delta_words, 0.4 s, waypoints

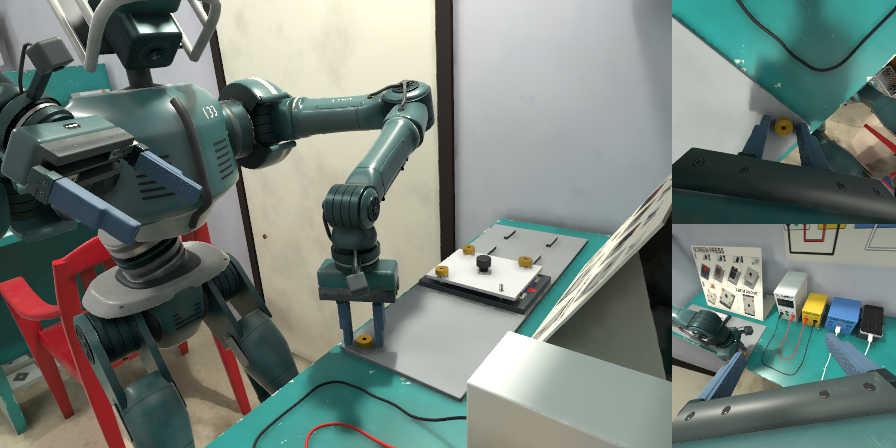R -184 122 421, 79 59 -15, -16 -4 -99, 110. L 1 408 592, 0 100 0, -97 0 25, 37. Base. Camera 1234, -4 35 94, 99 10 0

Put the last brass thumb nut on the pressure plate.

L down 2 close 22 B500500500
